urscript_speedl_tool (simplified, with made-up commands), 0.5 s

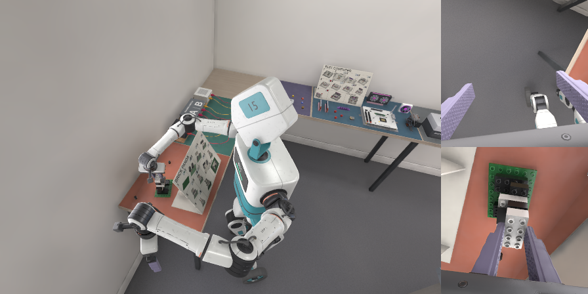R -323 1096 793, -1 95 32, -100 0 -1, 30. L -202 881 309, 0 100 0, -21 0 98, 128. Base. Camera 2029, 3 73 69, 100 -4 0

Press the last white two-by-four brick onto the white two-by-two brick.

right: speedl(in_tool([-0.001, -0.002, -0.007, 0.00, 0.00, 0.00]), a=5)
right: rq_move(215)
left: speedl(in_tool([0.000, 0.000, 0.000, 0.00, 0.00, 0.00]), a=5)
left: rq_move(0)
set_base([0.000, 0.000, 0.000])
